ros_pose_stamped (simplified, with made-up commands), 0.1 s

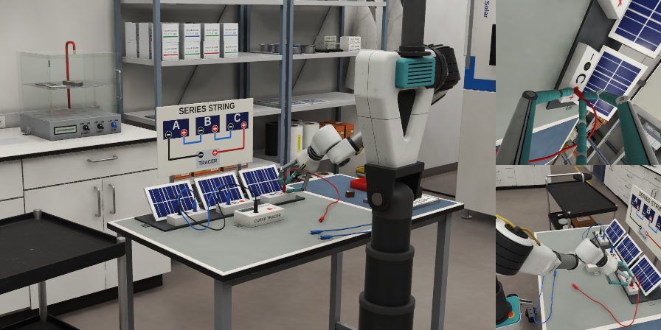R 699 -384 61, 70 -10 -71, 69 -13 71, 21, tips 0 -17 200, 7 15 199, -8 15 199. Base. Camera -960 1460 687, 69 -69 -22, -70 -71 1
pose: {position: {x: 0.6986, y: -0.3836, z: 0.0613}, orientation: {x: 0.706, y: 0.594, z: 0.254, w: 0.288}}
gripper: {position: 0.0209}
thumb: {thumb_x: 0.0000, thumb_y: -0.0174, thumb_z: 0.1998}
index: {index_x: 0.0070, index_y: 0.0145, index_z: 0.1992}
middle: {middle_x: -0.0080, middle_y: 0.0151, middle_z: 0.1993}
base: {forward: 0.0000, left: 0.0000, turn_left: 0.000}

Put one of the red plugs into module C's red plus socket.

pose: {position: {x: 0.7036, y: -0.3857, z: 0.0664}, orientation: {x: 0.711, y: 0.598, z: 0.246, w: 0.278}}
gripper: {position: 0.0066}
thumb: {thumb_x: 0.0000, thumb_y: -0.0176, thumb_z: 0.1998}
index: {index_x: -0.0058, index_y: 0.0013, index_z: 0.1943}
middle: {middle_x: 0.0061, middle_y: 0.0015, middle_z: 0.1941}
base: {forward: 0.0001, left: 0.0001, turn_left: 0.000}
